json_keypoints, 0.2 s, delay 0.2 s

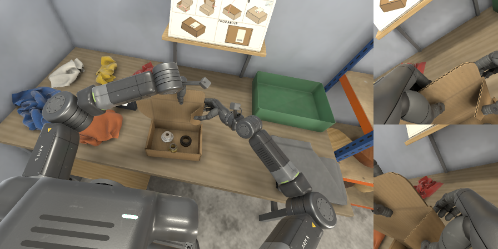R 587 -60 169, -8 88 -47, 100 10 0, 52, tips 16 13 124, 21 80 125, 4 80 125, -12 81 122, -27 83 109. L 581 10 228, 1 -9 -100, -100 -10 0, 0, tips 15 -37 124, 21 -49 125, 4 -49 125, -12 -49 121, -28 -49 109. Base. Camera 133 -66 734, 55 6 -83, 19 -98 6
{"right": {"points": [597.0, -165.3, 225.3, 551.1, -63.3, 168.8, 623.1, -56.4, 169.1], "thumb": [16.4, 13.0, 124.0], "index": [21.2, 80.4, 125.5], "middle": [4.3, 80.4, 125.2], "ring": [-12.2, 80.7, 121.8], "little": [-27.3, 82.7, 109.3]}, "left": {"points": [579.5, 20.9, 347.5, 571.2, 9.1, 227.9, 591.1, 11.1, 228.0], "thumb": [15.3, -37.1, 123.9], "index": [21.5, -48.8, 125.1], "middle": [3.6, -49.2, 125.1], "ring": [-12.2, -49.0, 121.4], "little": [-28.4, -48.7, 108.9]}, "base": [0.0, 0.0, 0.000]}

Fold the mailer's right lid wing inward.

{"right": {"points": [596.4, -166.6, 223.4, 554.0, -61.8, 171.0, 620.7, -56.0, 171.4], "thumb": [15.5, 13.4, 123.9], "index": [21.2, 75.2, 125.5], "middle": [4.3, 75.4, 125.2], "ring": [-12.2, 75.4, 121.8], "little": [-27.3, 77.7, 109.3]}, "left": {"points": [579.5, 20.3, 344.1, 570.6, 8.8, 224.5, 590.5, 10.8, 224.5], "thumb": [19.1, -66.3, 109.6], "index": [19.2, -32.8, 117.3], "middle": [4.9, -41.6, 120.4], "ring": [-11.3, -44.1, 119.3], "little": [-27.9, -47.7, 108.4]}}
